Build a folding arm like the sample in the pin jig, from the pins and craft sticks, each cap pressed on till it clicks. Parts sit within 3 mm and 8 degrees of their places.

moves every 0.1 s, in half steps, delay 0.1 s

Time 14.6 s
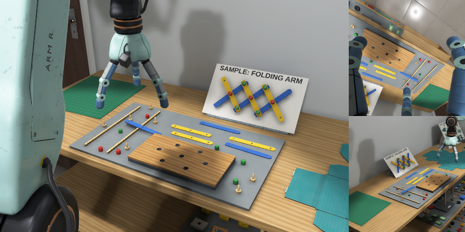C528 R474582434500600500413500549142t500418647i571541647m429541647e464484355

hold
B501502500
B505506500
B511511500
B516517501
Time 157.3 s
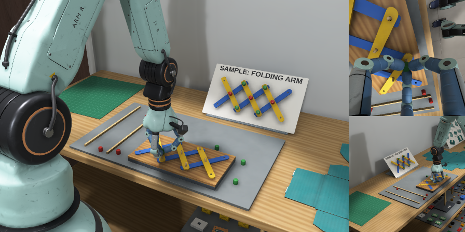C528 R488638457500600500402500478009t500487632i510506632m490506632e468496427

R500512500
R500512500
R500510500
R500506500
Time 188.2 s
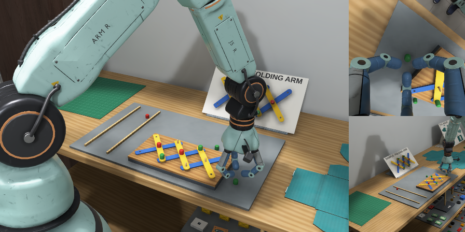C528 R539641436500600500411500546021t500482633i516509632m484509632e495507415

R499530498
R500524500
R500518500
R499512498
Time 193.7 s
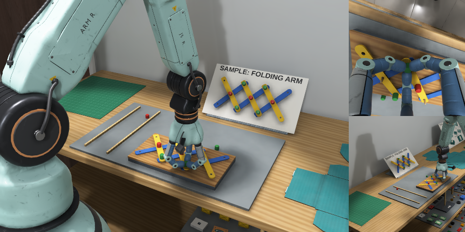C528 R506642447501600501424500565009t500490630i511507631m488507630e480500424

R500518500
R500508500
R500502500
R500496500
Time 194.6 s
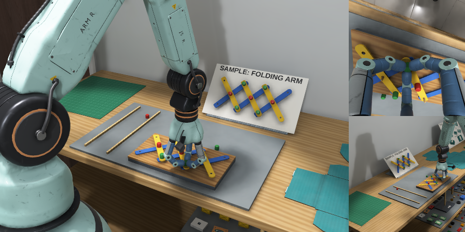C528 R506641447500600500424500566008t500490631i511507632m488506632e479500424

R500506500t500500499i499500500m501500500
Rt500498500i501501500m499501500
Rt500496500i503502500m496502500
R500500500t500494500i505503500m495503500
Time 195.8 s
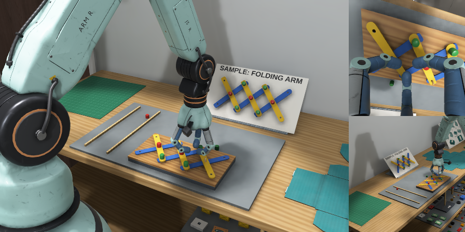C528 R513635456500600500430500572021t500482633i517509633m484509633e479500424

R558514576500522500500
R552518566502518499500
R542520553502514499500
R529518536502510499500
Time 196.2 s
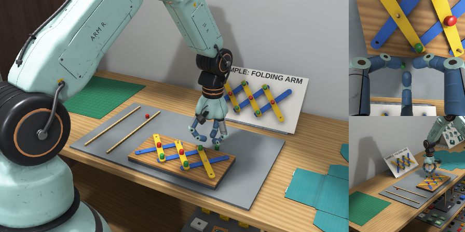C528 R526637473500600499443501582021t500482633i517509633m484509633e485511432

R516518520502506499500
R507512509
hold
R500500500500500500500
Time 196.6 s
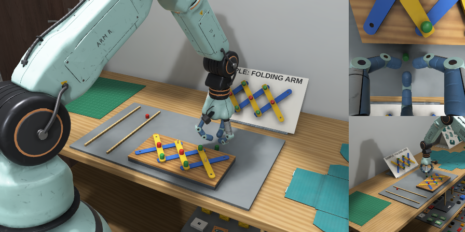C528 R530641478500600500447500585021t500482633i517509633m484509633e487516435

hold
hold
R502514496
R502528493
R501530494
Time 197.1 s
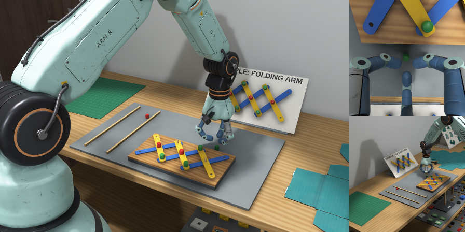C528 R530642478500600500447500585021t500482633i517509633m484509633e488517435

R500526497
R500518500
R500510500
R500506500
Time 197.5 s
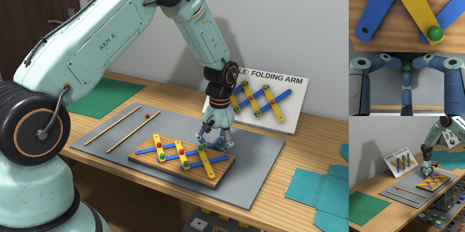C528 R530648477500600500447500585021t500482633i517509633m484509633e490520436

R500502500
hold
hold
Rt500505500i495497500m505498500
hold
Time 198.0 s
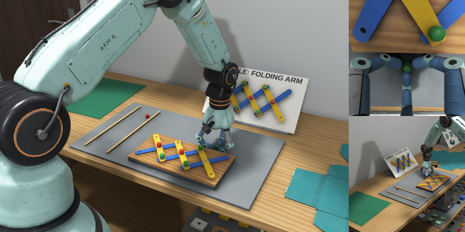C528 R530648477500600500447500585021t500482633i517509633m484509633e490521437

Rt500505500i495497500m505497500
Rt500504500i495497500m505497500
Rt500500499i499499499m501499499
Rt500502497i496498496m504498496
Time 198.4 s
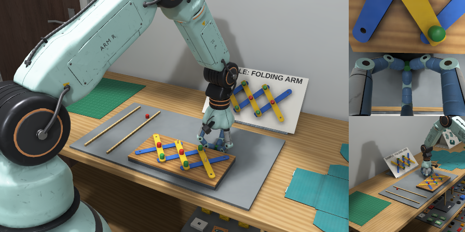C528 R530648477500600500447500585010t500487633i512507634m489507634e490521437

Rt500504496i493496494m507496494
Rt500505497i492496494m508496494
hold
R500494500m506496496
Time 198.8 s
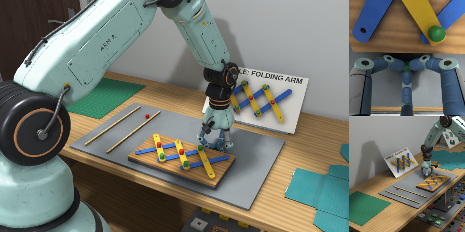C528 R530648477500600500447500585009t500487631i511506632m490506632e490521437

R498486501
R493476501
R482470499
R459464497
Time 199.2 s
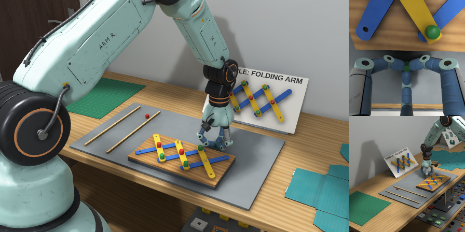C528 R530645477500600500447500585009t500487632i511506632m490506632e489519436

R438460498
R418464499
R411474497
R415486496
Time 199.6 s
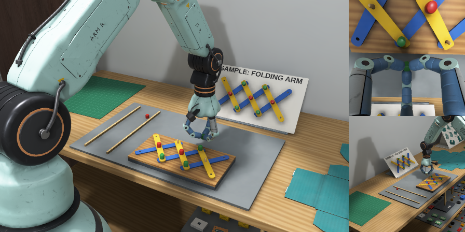C528 R517637477501600500447500585009t500487632i511506632m490506632e480509434

R429496498
R450506499
R472512500
R490508500
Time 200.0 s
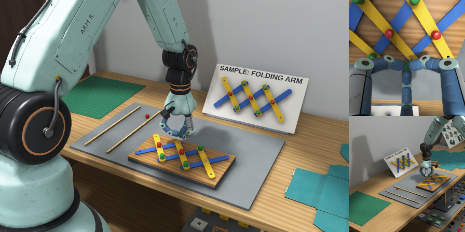C528 R501636476501600500447501585009t500487632i511506632m490506632e472504434

R497504500i493495495m507497496
hold
R500500500500498500500
hold
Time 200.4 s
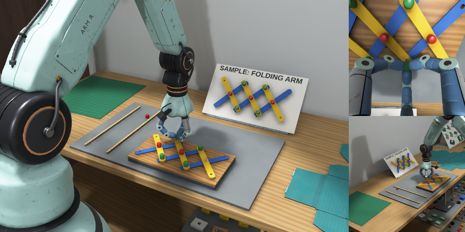C528 R500637476500600500447500585009t500487632i511506632m490506632e472504435

hold
R501502502
R501506502
R501510502
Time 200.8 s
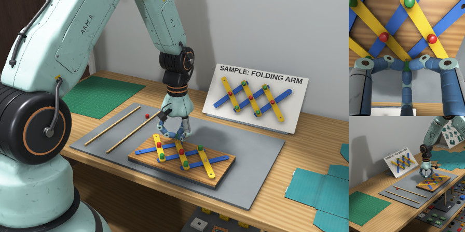C528 R500638477500600500446500584009t500487632i511506632m490506632e472504435

R501512502
R500512500
R500510500
R500508500
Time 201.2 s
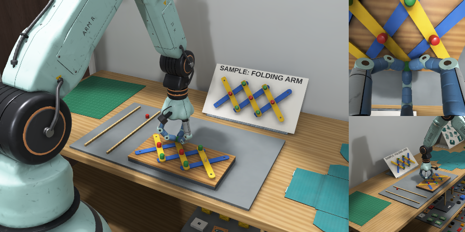C528 R500640477500600500446500584009t500487632i511506632m490506632e473506436

R500506500
R500504500
hold
hold
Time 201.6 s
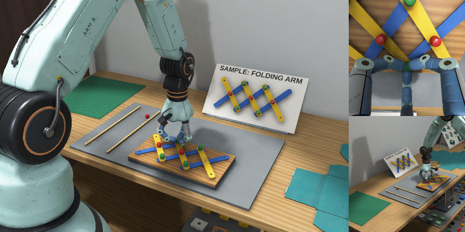C528 R500641477500600500446500584009t500487632i511506632m490506632e473507437

Rt500507495i490493492m509495493
R500502500t500515488i480488481m519489482
R500508500t500523480i471483467m528484468
R500514500t500524478i470483464m529483465
R500522500
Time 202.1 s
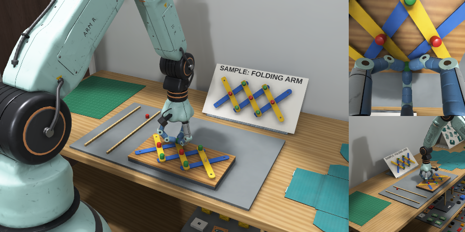C528 R500642477500600500446500584008t500488631i511506632m490506631e474507437

R500528500
R499528498i469483464m529482465
R500524500
R500518500
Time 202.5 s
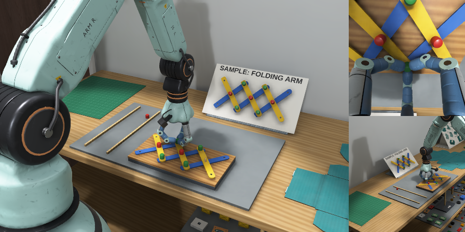C528 R500642477501600500446500584009t500488630i512506631m490507631e474507437

R500508500
R500500500
R500494500
R500494500
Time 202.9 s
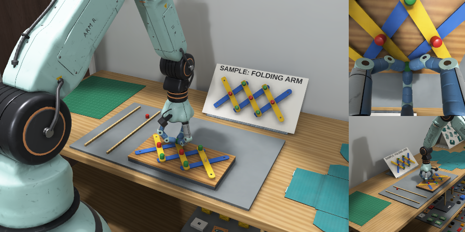C528 R500642477500600500446500584008t500488631i512506632m491507631e474507437

hold
R500498500
hold
hold
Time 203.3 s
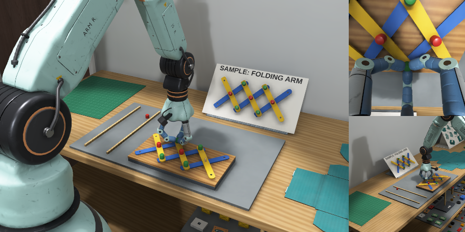C528 R500641477500600500446500584008t500488631i512506632m491507632e473507436

R500502500t500519484i474486474m524485474
R500504500t500507495i489494493m510494493
Rt500499500i501500500m499500500
Rt500497500i502502500m497502500
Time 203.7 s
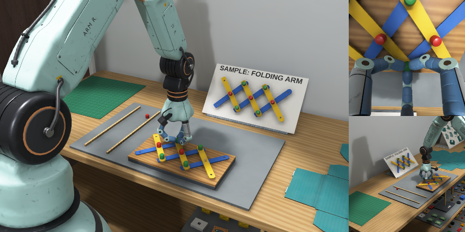C528 R500641477500600500446500584008t500488631i512506632m491506632e473507437

R500498500t500495500i504503500m496503500
R500494500t500494500i505503500m494503500
R500482500i503502500
R498472504t500498501
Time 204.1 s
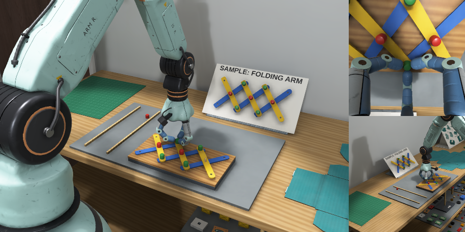C528 R500641477500600500446500584018t500483632i515508632m487509632e473506436

R486470527
R471476554
R462486574
R457494585
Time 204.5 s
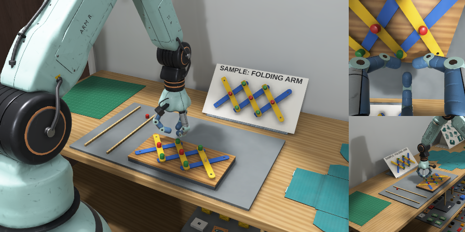C528 R497635483500600500446500584023t500481633i517509632m483510632e470504436

R456500589
R454502587
R454504587
R456508586
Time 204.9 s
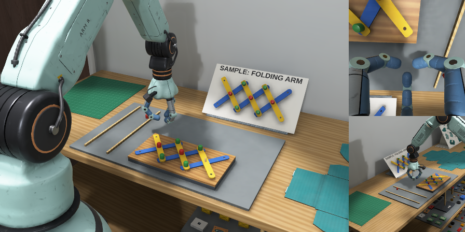C528 R487634501500600499446501584023t500481633i517509632m483510632e464510445

R456510586
R458512582
R462514571
R469516558
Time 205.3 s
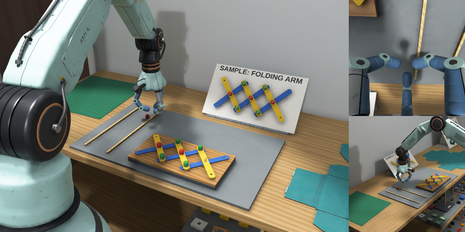C528 R478636520500600499446501584023t500481633i517509632m483510632e459521454

R480516542
R489514524
R495508509
R498504501
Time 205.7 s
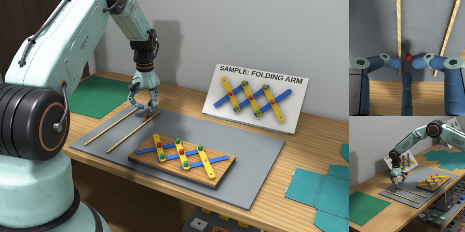C528 R473639530500600499446501584023t500481633i517509632m483510632e457529459

hold
hold
R500514500
R498528501
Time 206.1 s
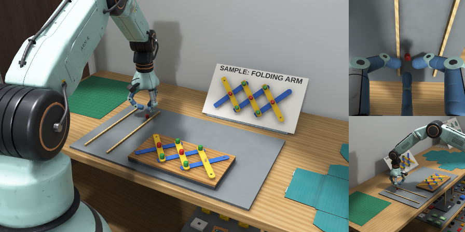C528 R472640530500600500446500584023t500481633i517509632m483510632e457529459

R498532501
R500526500
R500518500
R500510500
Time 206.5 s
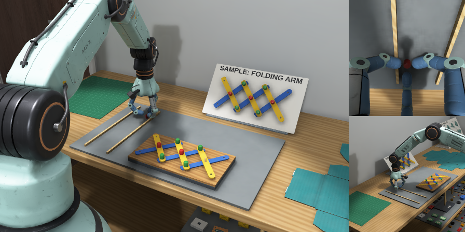C528 R472646530500600500446500584023t500481633i517509632m483510632e457533461

R500506500
hold
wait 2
Rt500506500i496498500m504497500
hold
